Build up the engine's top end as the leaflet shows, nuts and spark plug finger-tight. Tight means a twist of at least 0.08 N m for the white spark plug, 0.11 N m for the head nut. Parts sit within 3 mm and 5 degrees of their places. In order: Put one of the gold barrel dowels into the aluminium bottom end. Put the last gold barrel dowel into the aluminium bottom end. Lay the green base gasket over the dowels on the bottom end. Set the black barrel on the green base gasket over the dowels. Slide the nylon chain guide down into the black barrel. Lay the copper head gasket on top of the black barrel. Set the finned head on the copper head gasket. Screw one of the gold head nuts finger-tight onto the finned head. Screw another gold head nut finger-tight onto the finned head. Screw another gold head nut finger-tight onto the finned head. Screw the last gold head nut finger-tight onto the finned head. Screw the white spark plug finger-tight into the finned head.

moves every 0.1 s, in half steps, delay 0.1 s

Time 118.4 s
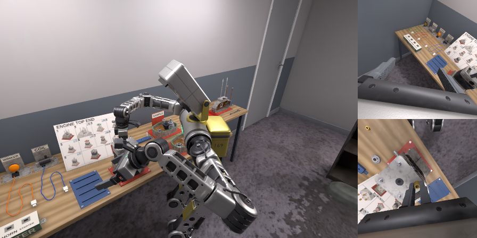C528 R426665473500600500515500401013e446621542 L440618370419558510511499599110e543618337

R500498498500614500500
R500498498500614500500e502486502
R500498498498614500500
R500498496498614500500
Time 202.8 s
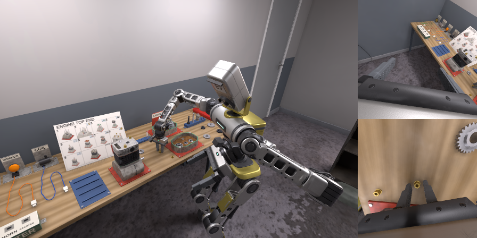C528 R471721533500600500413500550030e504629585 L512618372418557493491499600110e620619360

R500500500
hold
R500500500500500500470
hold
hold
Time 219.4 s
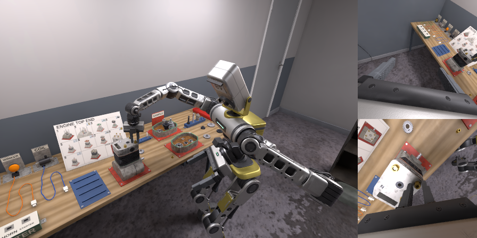C528 R438666484500600500598500518023e488600535 L512618372418558493491499600110e620619360

R500502500500382500500
R500500500500382502500e498506506
R500500500500382500500
R500500500500382500500
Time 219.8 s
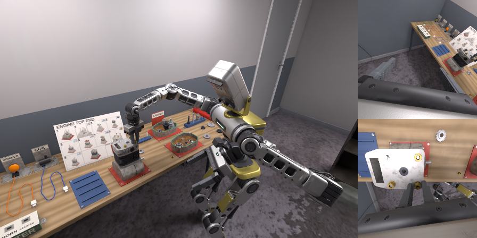C528 R438666484500600500550500587023e487603536 L512618372419558493491499600110e620619360

R500502500500382500500
R500500500500382500500
R500500500500382500500
R500500500500382500500
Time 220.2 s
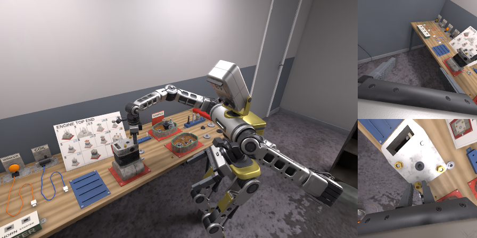C528 R438666484500600500466500594023e487606537 L512618372418558493491499600110e620619360

R500500500500382500500e500504504
R500500500500382500500
R500498500500382500500
R500500500500382500500
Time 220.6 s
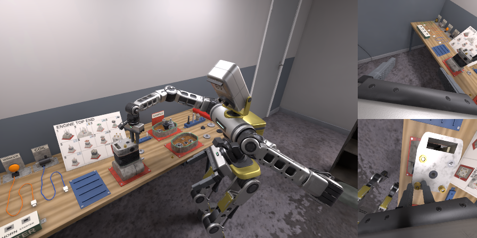C528 R438666484500600500406500534023e486607538 L512618372418557493491499600110e620618360

R500500500500382500500
R500502500500382500500
R500500500500382500500
R500500500500382500500
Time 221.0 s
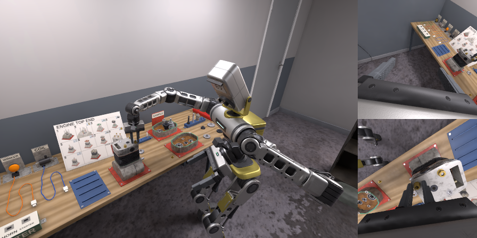C528 R438666484500600500413500450023e486610538 L512618372418558493491499600110e620618360

R500500500500382500500e500502500
R500500500500382500500
R500500500500390500500
R500500500500430500500
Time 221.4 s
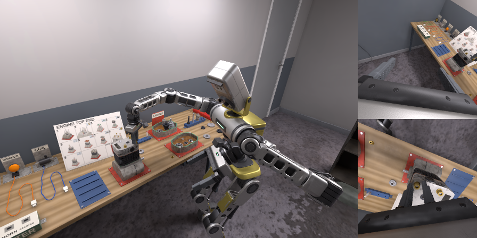C528 R439666484500600500482500402023e485611539 L512618372419558493491499600110e620619360

R500500500500474500500
hold
hold
R500500500500500500477
hold
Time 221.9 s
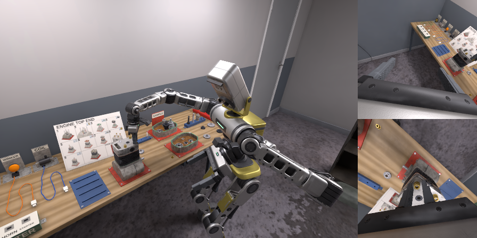C528 R439666484500600500503500400023e485612539 L512618372418558493491499600110e620619360

R500500498500500500500
hold
R500500500500508500500
R500500500500548500500
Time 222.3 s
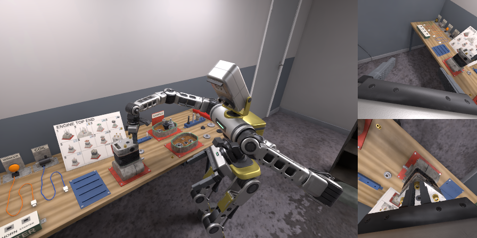C528 R439666484500600500503500400013e485612539 L512618372418558493491499600110e620619360

R500500500500592500500
R500500498500614500500
R500500498500618500500e502488496
R500500498500618500500
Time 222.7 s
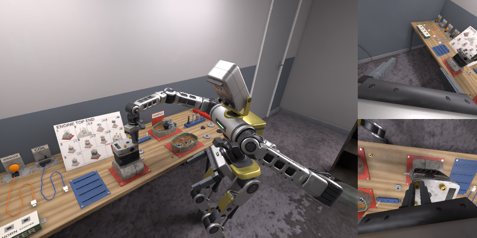C528 R439666484500600500440500420013e485611539 L512618372418558493491499600110e620619360

R498500498500618500500
R498500498500618500500
R498500498500618500500
R498500498500618500500e504486496
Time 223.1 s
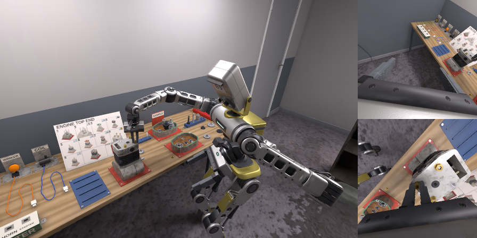C528 R439666484500600501400500494013e486609538 L512618372418557493491500600110e620619360

R498500498500618502500
R498500498500618502500
R498500498500620502500
R498500498500620502500
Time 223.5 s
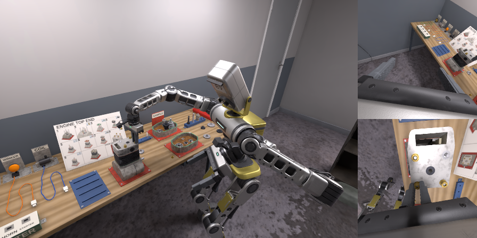C528 R439666484500600500431500573013e486607538 L512618372418558493491499600110e620618360

R498500498500618500500
R496500498500618500500
R496500500500618502500e504484494
R496500500500618502500
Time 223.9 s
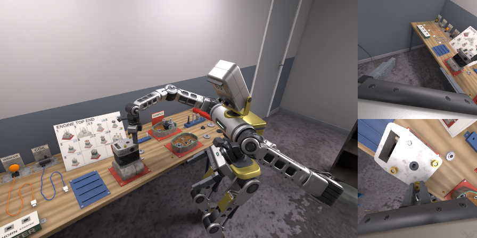C528 R439666484501600500512500599013e487605537 L512618372418558493491500600110e620618360

R498500500500618502500
R498500500500618502500
R498500500500618500500
R498500500500618500500
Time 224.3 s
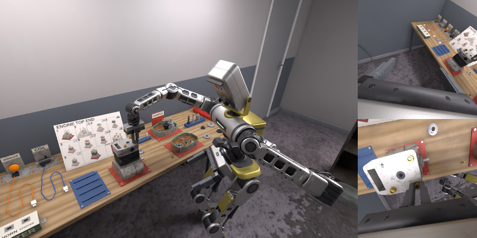C528 R439666484500600500583500555013e488602536 L512618372418558493491499600110e620618360

R498500500500618500500e506482488
R498500500500620500500
R498500500500612500500
R498500500500570500500
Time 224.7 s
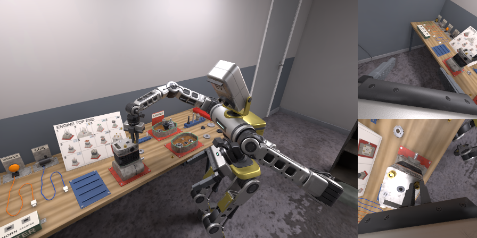C528 R439666484500600500596500471013e489599534 L512618372419558493491499600110e620619360

R498500500500526500500
hold
hold
R498500500500498500510
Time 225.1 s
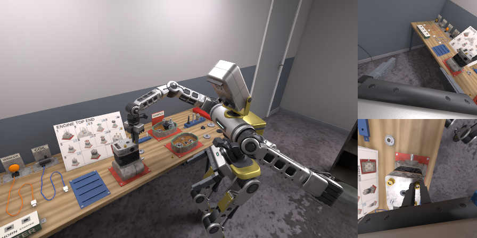C528 R439666484500600500588500452013e489598534 L512618372418558493491499600110e620619360

hold
hold
hold
R502500500500492500500
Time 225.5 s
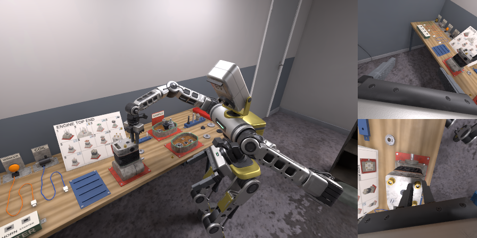C528 R438666484500600500588500452023e489598534 L512618372418558493491499600110e620619360

R502500500500452500500
R500500500500408500500
R500500500500386500500
R498500500500382500500
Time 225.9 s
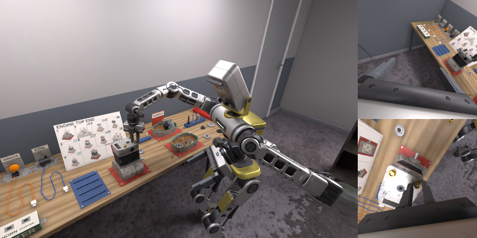C528 R438666484500600500600500496023e489599534 L512618372418558493491499600110e620619360

R500500500500382500500
R500502500500382500500
R500500500500382500500
R500500500500382500500e498506502
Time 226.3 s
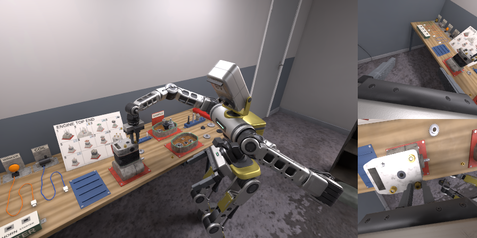C528 R438666484501600500568500574023e487603536 L512618372418558493491499600110e620619360

R500500500500382502500
R502500500500382502500
R500500500500382500500
R500500500500382500500
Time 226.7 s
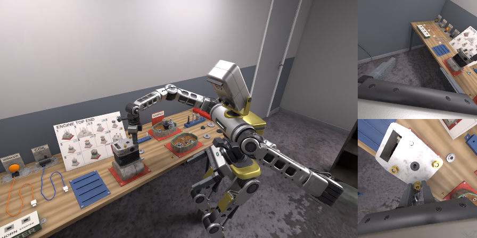C528 R439666484500600500487500599023e487605537 L512618372418558493491499600110e620618360

R500500500500382500500
R500500500500382500500
R498500500500382500500
R500500500500382500500e500504502
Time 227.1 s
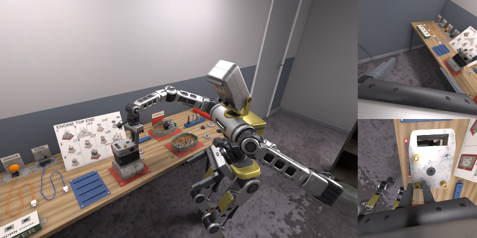C528 R438666484500600500416500554023e486608538 L512618372418558493491499600110e620618360

R500502500500382500500
R500500500500382500500
R500500500500382500500
R500500500500382500500
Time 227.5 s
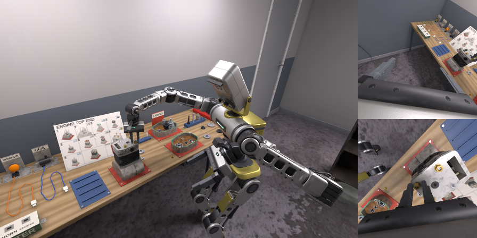C528 R438666484500600500405500470023e486609538 L512618372419558493491499600110e620619360

R500500500500382500500
R500500500500382500500
R500500500500382500500e500502500
R500500500500390500500
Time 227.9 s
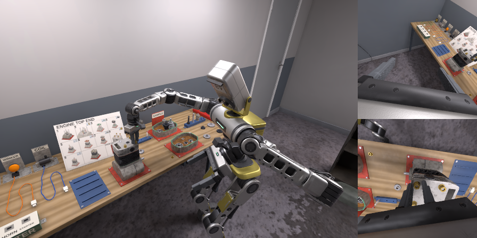C528 R438666484500600500461500408023e485611539 L512618372418558493491499600110e620619360

R500500500500430500500
R500500500500474500500
hold
R500500500500500500500
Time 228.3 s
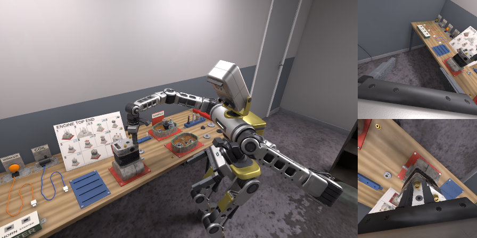C528 R438666484500600500503500400023e485612539 L512618372418558493491499600110e620619360

hold
R500500500500500500477
hold
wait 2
R500500500500508500500
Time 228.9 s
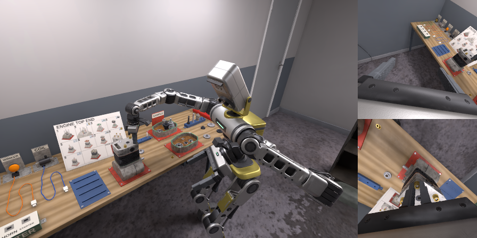C528 R438666484500600500503500400013e485612539 L512618372418558493491499600110e620619360

R500500500500548500500
R500500500500592500500
R500500500500614500500
R500500498500618500500
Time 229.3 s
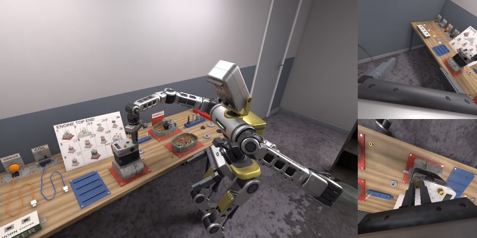C528 R438666484500600500459500409013e485611539 L512618372418558493491499600110e620619360

R500500498500618500500e502488496
R500500498500618500500
R500500498500618500500
R500500498500618500500
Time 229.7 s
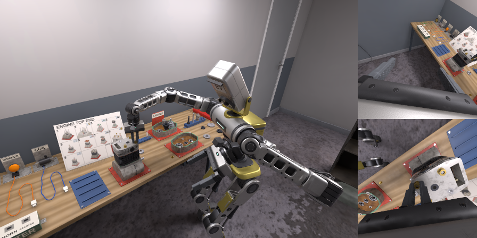C528 R439666484500600500404500473013e486610539 L512618372418557493491499600110e620619360

R500500498500618500500
R500500498500618500500e502486494
R498500498500618500500
R498500498500618500500
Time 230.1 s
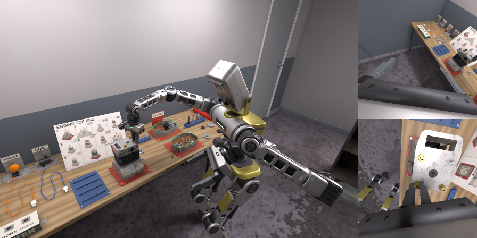C528 R439666484500600500417500556013e486608538 L512618372418557493491499600110e620619360

R498500498500618500500
R498500498500620500500
R498500498500620500500
R498500498500618500500e504484492
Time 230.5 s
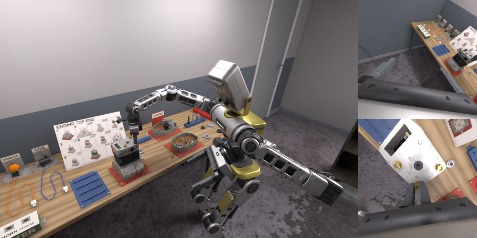C528 R439666484500600500490500600013e486606538 L512618372418558493491500600110e620618360

R498500498500618500500
R498500498500618500500
R498500500500618500500
R498500500500618500500
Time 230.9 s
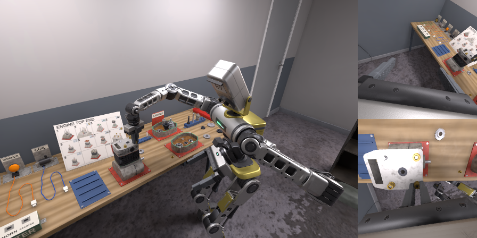C528 R439666484500600500570500572013e487603536 L512618372418558493491499600110e620618360

R498500500500618500500
R498500500500618500500
R498500500500620500500e507482486
R498500500500612500500
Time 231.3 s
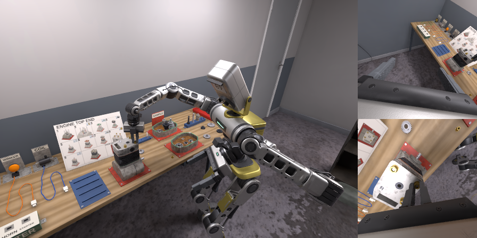C528 R439666484500600500600500493013e488601535 L512618372419558493491499600110e620618360

R498500500500570500500
hold
R500500500500504500500
hold
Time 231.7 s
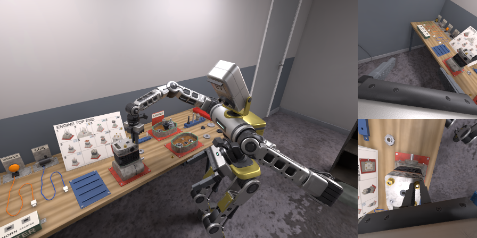C528 R438666484500600500588500452013e489598534 L512618372419558493491499600110e620619360

hold
R500500500500500500510
hold
hold
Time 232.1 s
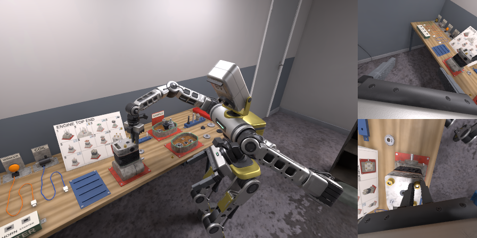C528 R438666484500600500588500452023e489598534 L512618372418558493491499600110e620619360

hold
R500500500502492500500
R500500500502452500500
R500500500500410500500
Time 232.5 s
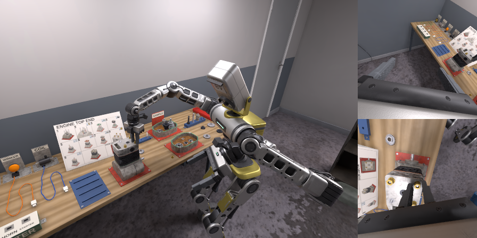C528 R438666484500600500591500458023e489598533 L512618372418558493491499600110e620619360

R500500500500392500500
R500500502500388500500
R502500500500386500500
R500502500500386500500
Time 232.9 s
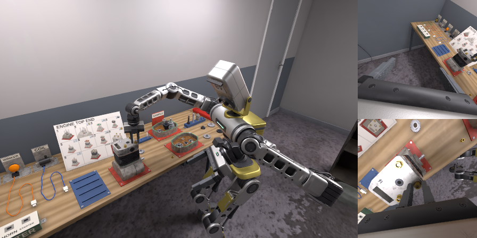C528 R438666484500600500594500535023e488601535 L512618372418558493491499600110e620619360

R500500500500386500500
R500500500500388500500
R500500500500388500500
R500500500500386500500e498506502
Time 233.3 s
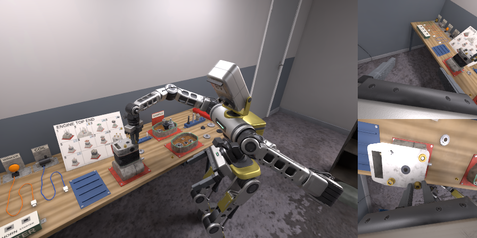C528 R439666484500600500537500593023e487604537 L512618372418558493491499600110e620619360

R500500500500386500500
R500500500500386500500
R500502500500386500500
R498500500500388500500
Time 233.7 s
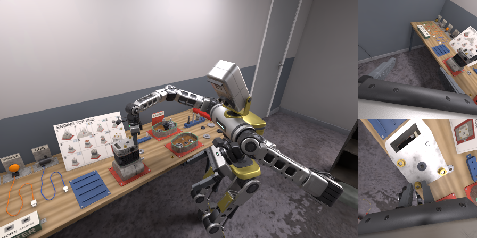C528 R439666484500600500455500589023e486606537 L512618372418558493491499600110e620618360

R500500500500388500500
R500500500500386500500
R500500500500386500500
R500500500500386500500e500502502
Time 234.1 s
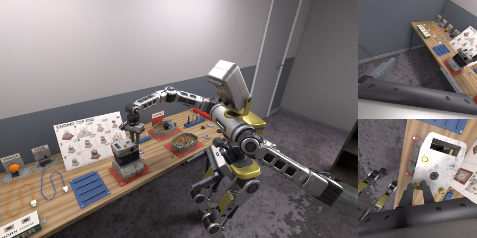C528 R439666484500600500404500527023e486609538 L512618372418558493491499600110e620618360

R500500500500386500500
R500500500500394500500
R500500500500434500500
R500500500500476500500
